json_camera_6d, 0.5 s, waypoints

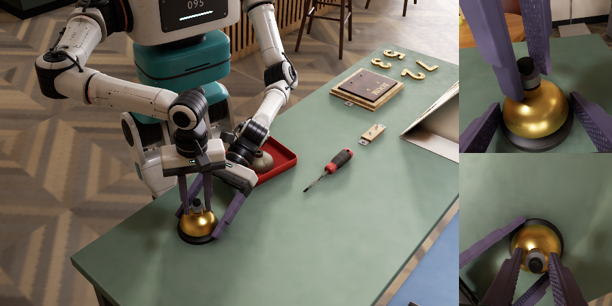R -73 119 1051, 2 78 63, -98 14 -14, 37. L -72 164 1088, -51 82 -26, -80 -36 47, 98. Base. Camera 1677, -1 -78 -63
{"right": {"position": [-0.073, 0.119, 1.051], "rotation": [0.190, 0.615, -0.765, -0.982, 0.135, -0.135], "gripper": 0.037}, "left": {"position": [-0.072, 0.164, 1.088], "rotation": [-0.295, -0.452, -0.842, -0.805, -0.357, 0.474], "gripper": 0.098}, "base": [0.000, 0.000, 0.000]}

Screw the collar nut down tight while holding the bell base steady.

{"right": {"position": [-0.073, 0.119, 1.051], "rotation": [0.671, 0.454, -0.586, -0.742, 0.429, -0.515], "gripper": 0.000}, "left": {"position": [-0.072, 0.164, 1.088], "rotation": [-0.295, -0.452, -0.842, -0.805, -0.357, 0.473], "gripper": 0.088}, "base": [0.000, 0.000, 0.000]}
